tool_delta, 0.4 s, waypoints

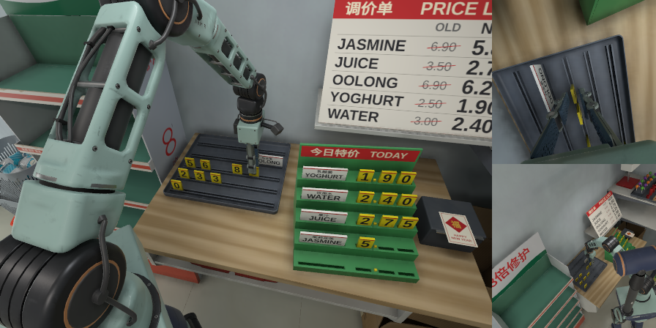R -7 590 632, 0 100 1, -25 1 -97, 26. Base. Camera 658, -4 68 73, 100 5 0

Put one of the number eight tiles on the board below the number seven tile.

R500500513500500499475
